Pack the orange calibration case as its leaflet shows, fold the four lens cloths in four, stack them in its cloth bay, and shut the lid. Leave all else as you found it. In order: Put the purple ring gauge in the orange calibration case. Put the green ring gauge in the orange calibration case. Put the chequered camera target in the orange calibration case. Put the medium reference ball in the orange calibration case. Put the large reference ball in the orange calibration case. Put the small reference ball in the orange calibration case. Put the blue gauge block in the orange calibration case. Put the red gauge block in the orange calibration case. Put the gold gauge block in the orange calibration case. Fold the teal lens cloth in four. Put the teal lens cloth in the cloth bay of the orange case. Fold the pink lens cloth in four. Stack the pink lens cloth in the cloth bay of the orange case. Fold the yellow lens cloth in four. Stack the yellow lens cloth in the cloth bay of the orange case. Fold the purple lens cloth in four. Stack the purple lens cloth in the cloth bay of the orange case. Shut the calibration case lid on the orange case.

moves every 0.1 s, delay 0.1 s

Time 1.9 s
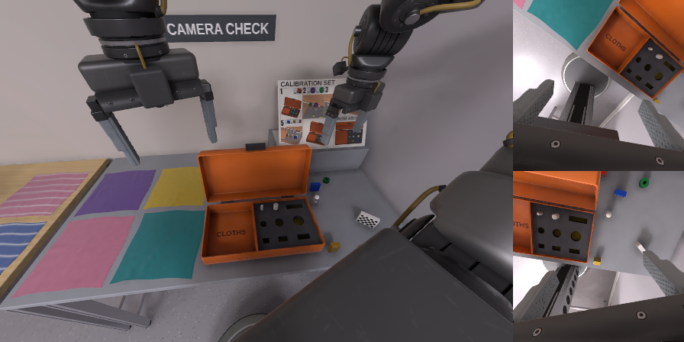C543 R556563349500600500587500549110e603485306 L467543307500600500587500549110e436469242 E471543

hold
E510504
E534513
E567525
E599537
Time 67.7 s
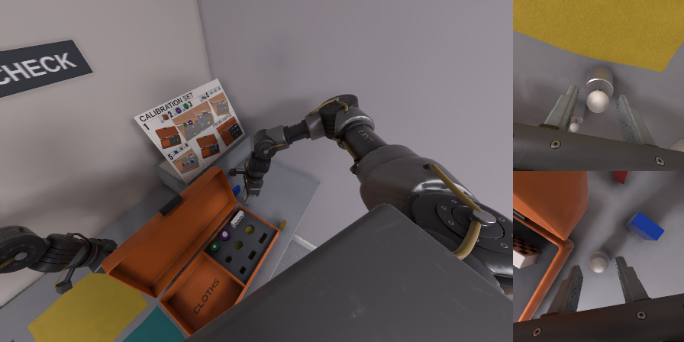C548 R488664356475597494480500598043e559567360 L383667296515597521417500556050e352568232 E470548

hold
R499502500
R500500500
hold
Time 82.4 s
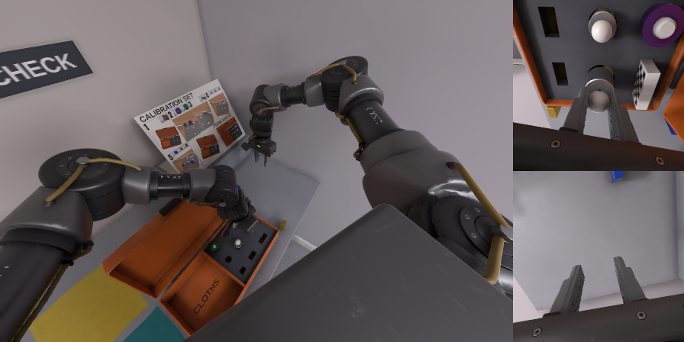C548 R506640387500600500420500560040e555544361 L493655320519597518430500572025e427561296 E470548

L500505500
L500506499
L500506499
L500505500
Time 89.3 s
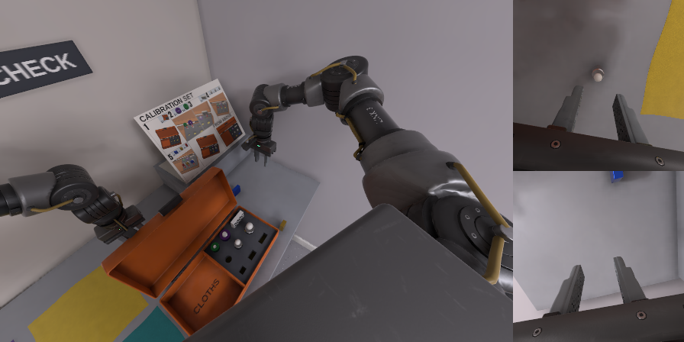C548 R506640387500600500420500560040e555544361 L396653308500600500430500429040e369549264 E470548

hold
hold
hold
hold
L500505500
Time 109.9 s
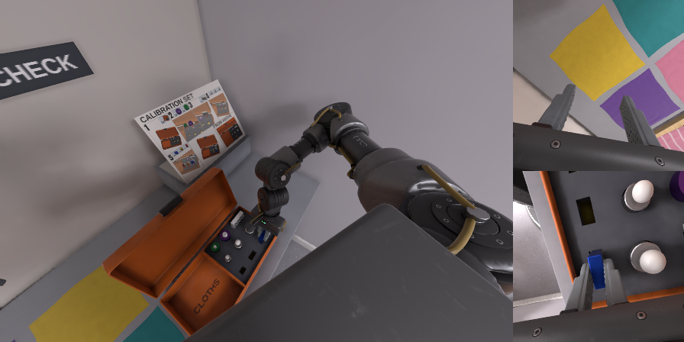C548 R505662311488598483417500556015e558572359 L373601257500600500502500400058e351520201 E470548

R501506499
R500500500
hold
hold
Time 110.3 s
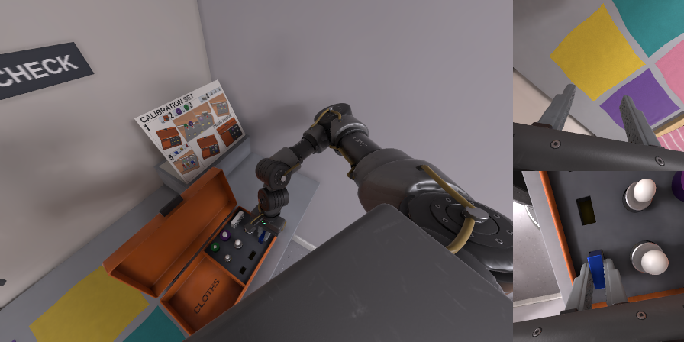C548 R506663312488598483417500556015e558572359 L373601257500600500502500400058e351520201 E470548

hold
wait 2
R500500500500500500513
hold
hold
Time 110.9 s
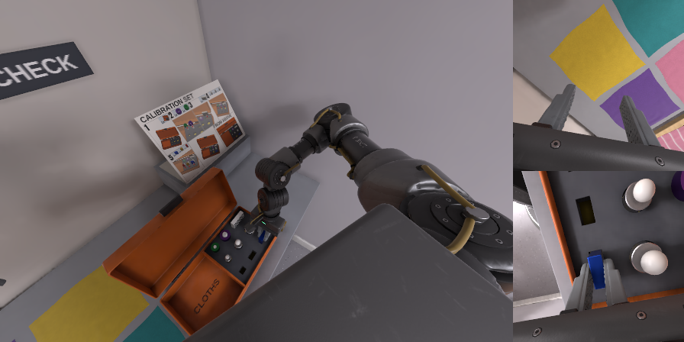C548 R505663311488598483417500556016e558572359 L373601257500600500502500400058e351520201 E470548

hold
hold
R501493500
R502485501
R504475506499500501500
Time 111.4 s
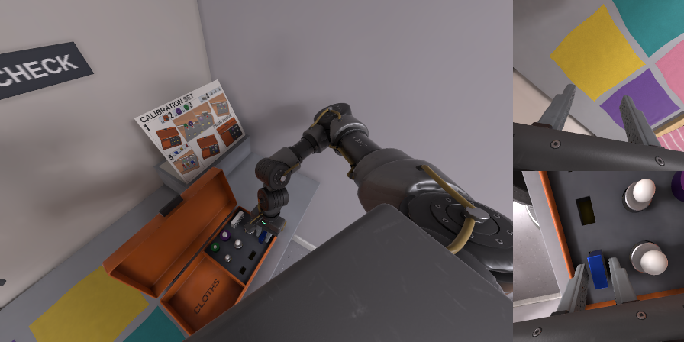C548 R506662311488598483417500556028e558572359 L373601257500600500502500400058e351520201 E470548

R506471511498500502500
R505476511
R503489506499500501500
hold
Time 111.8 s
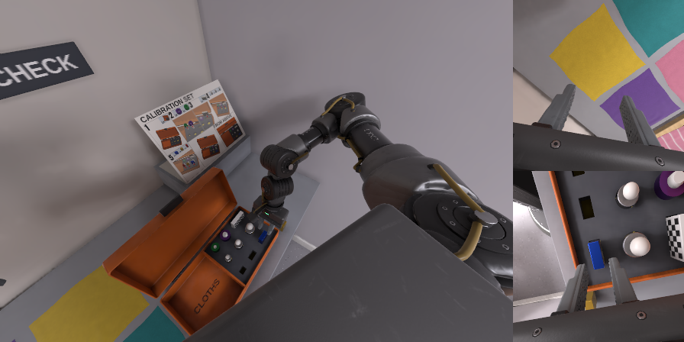C548 R507652315486597481417499556028e564563360 L373601257500600500502500400058e351520201 E470548

hold
hold
R501496515498500502500
R503492531497500504500
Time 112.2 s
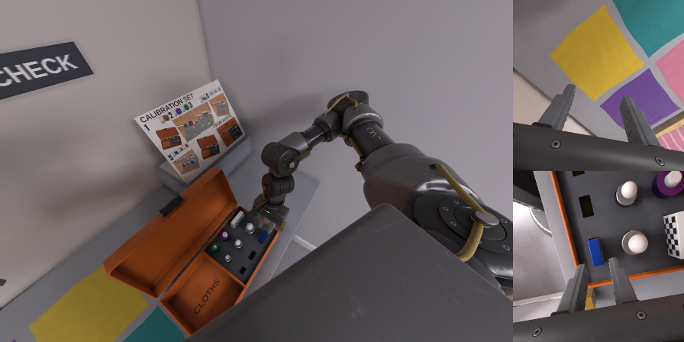C548 R508652315486597481417499556028e566563360 L373601257500600500502500400058e352520201 E470548

R504491542496500505500
R504494543496499505500
R501495542496499505500e522491495
R498495542496500504500
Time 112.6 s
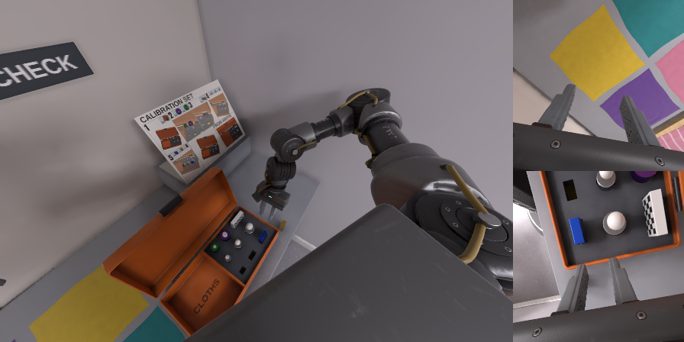C548 R508649328481595476417498556028e576561358 L373600257500600500502500400058e351520201 E470548

R495496542496500504500
R492497542496500504500
R488497540496500505500
R482498537496500506500
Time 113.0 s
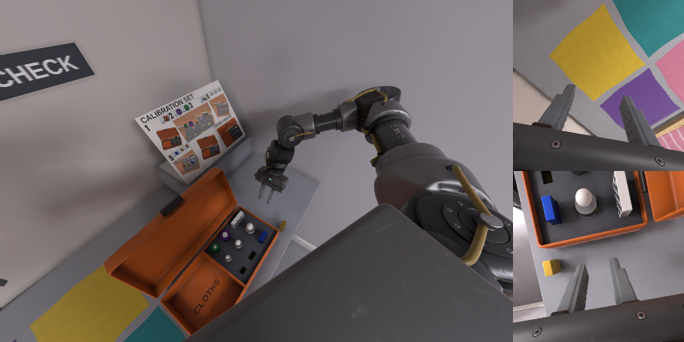C548 R507648345476592471417496555028e580559357 L373601257500600500502500400058e351520201 E470548

R474499532495500506500
R467500527495501506503
R462500524495501506500
R462501522496501505505
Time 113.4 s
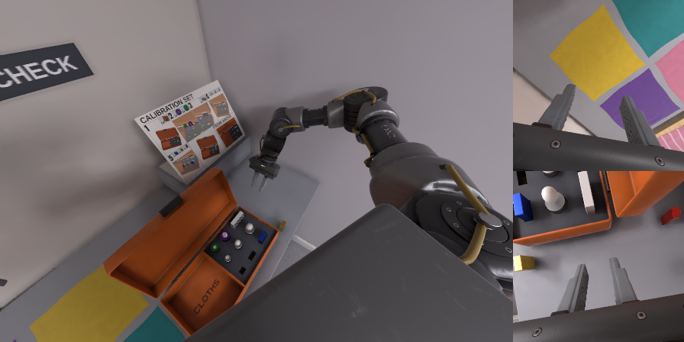C548 R498648358469588464417493556028e572560359 L373601257500600500502500400058e351520201 E470548

R462502522496501505500
R463503522496501505500
R463504522495501506500
R463505521495501506503
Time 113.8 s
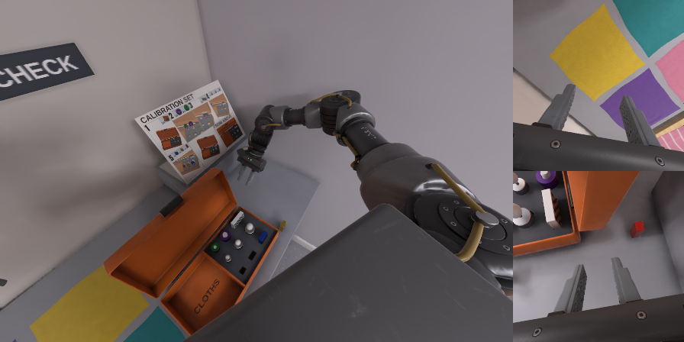C548 R483648367462583459418491557033e557564361 L373601257500600500502500400058e351520201 E470548

R463511515495500505500
R465517508496500504500
R469522499e461518490
R475522493499500501500
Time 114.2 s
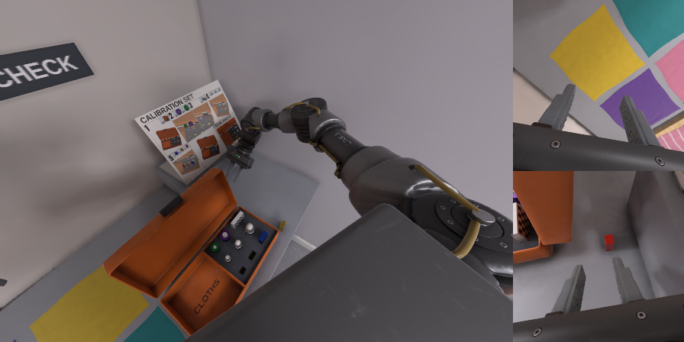C548 R468653373456577453419489558036e533571357 L373601257500600500502500400058e352520201 E470548

R483519491
R489513493499500501500
R495508496
hold
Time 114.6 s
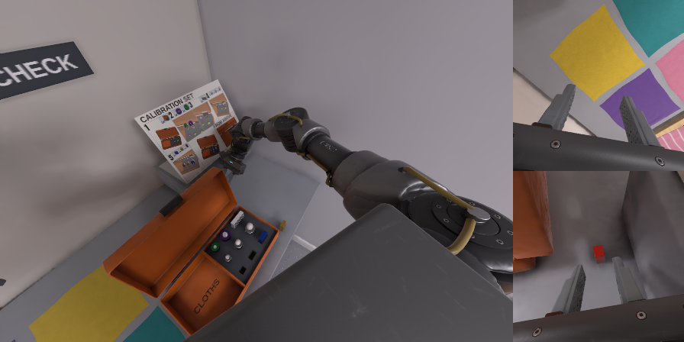C548 R461659370456576452419490558036e527574355 L373601257500600500502500400058e352520201 E470548

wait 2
R500500500
R499501499
R498503498
R497505497
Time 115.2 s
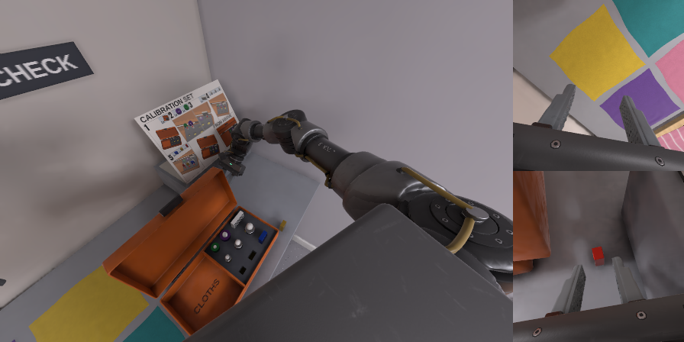C548 R461660370456576452419489558036e526575355 L373601257500600500502500400058e351520201 E470548

R497505497
R498505497
R498505497
R498505497
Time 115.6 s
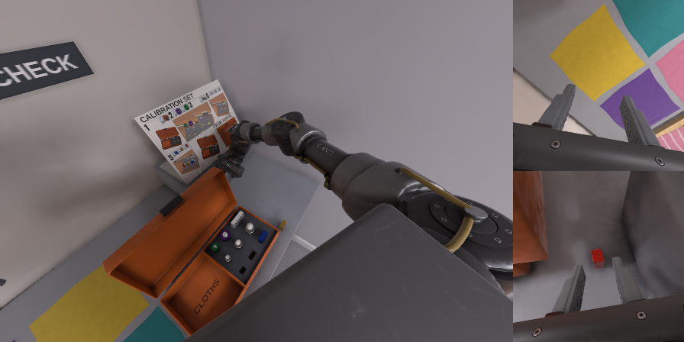C548 R459662369456576452419489558036e525577354 L373601257500600500502500400058e352520201 E470548

R497505497
R497504497
R497504497
R498505497
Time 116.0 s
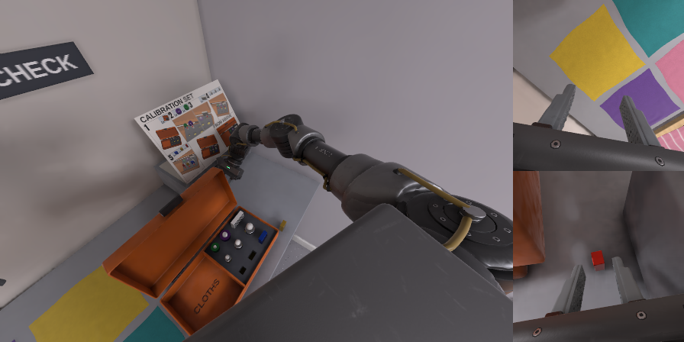C548 R458664367456576452419490558036e524578353 L373601257500600500502500400058e351520201 E470548

R498505497
R498505497
R497505497
R497505497
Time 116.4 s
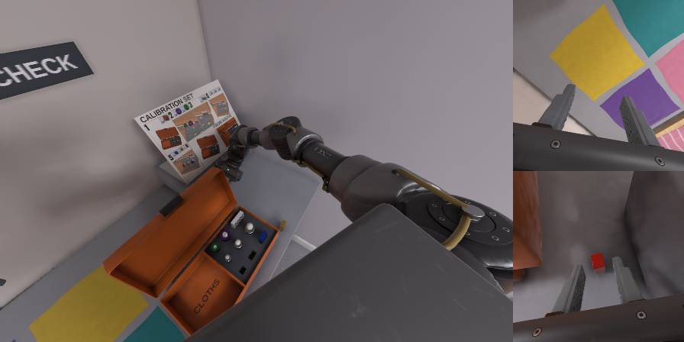C548 R457666366456576452419489558036e524579353 L373601257500600500502500400058e351520201 E470548

R497505497501499500500
R498504497
R498505497
R498505497
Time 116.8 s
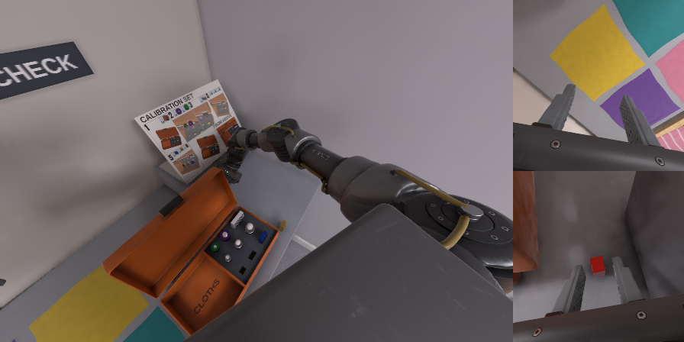C548 R456668365456576452419489557036e522580352 L373601257500600500502500400058e352520201 E470548

R498505497
R497504496
R497504496
hold
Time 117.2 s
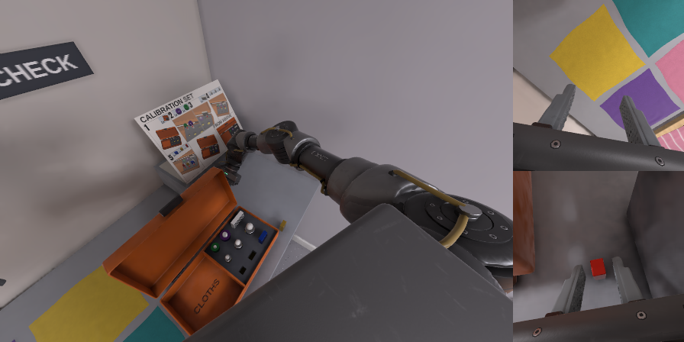C548 R455669364456576452419489557036e521582351 L373601257500600500502500400058e351520201 E470548

hold
R500500500
hold
hold
R500500500500500500464
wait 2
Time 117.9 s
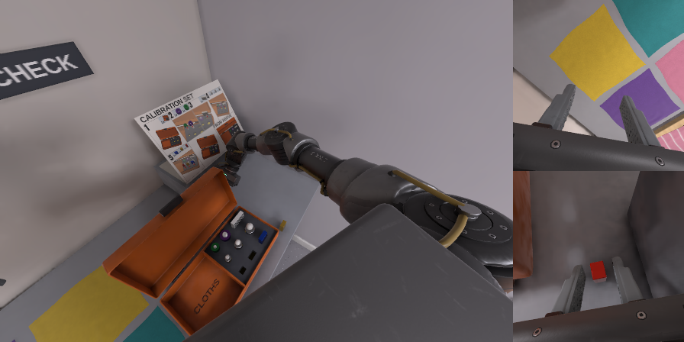C548 R455670363456576452419489557036e521582351 L373601257500600500502500400058e351520201 E470548

hold
hold
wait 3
R503493501
R505486503
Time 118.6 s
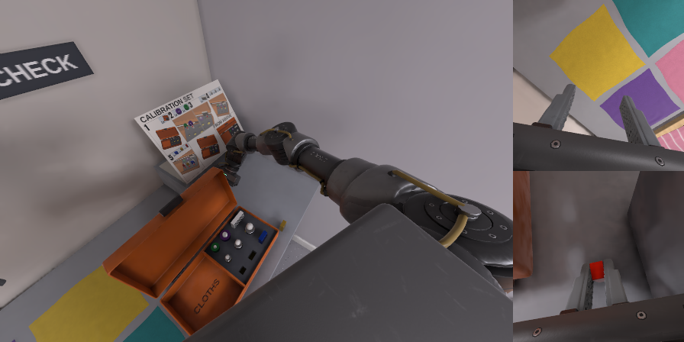C548 R455670363456576452419489557015e521582351 L373601257500600500502500400058e351520201 E470548

R510477509
R514472513
R517469516
R520470516
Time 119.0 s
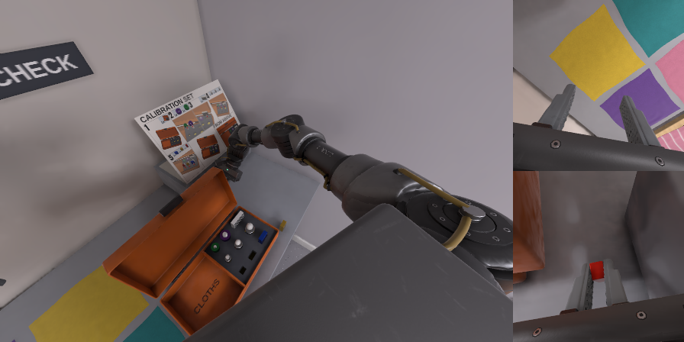C548 R458663366456576453419489557015e526577354 L373601257500600500502500400058e351520201 E470548

R523473514499501499500
R527475512
R530478507498501499500
R533480503498500499500
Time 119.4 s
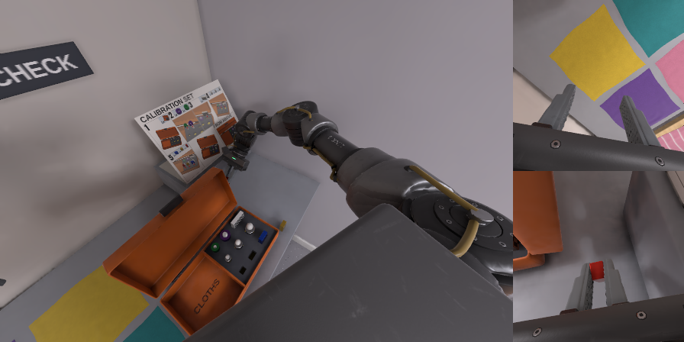C548 R467652372456576452419490558015e535569358 L373601257500600500502500400058e352520201 E470548

R533483493498500498500
R531487484
R529490476499500498500
R527492473
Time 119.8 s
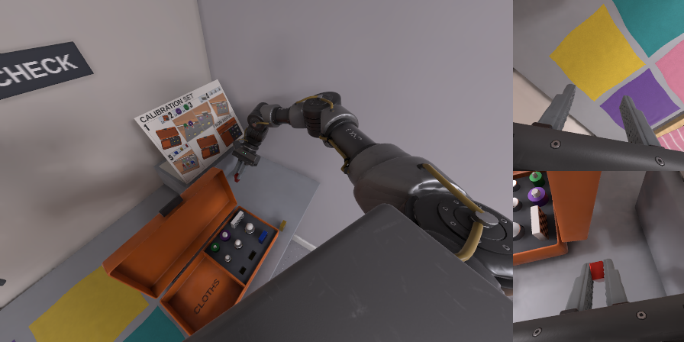C548 R479646370457576451419493559015e549564360 L373601257500600500502500400058e351520201 E470548

R525493470499499499500e540495499
R524494470499499499500
R522494469498500499500
R521495467498500499500
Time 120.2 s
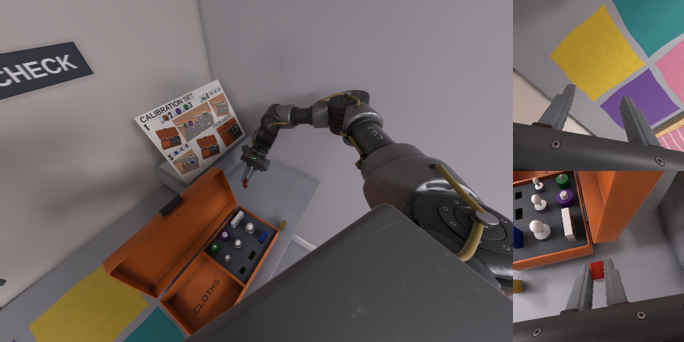C548 R490643358459577451419494558015e569563359 L373601257500600500502500400058e351520201 E470548

R519496466
R518497465499499498500
R515499464
R512499463499499499500
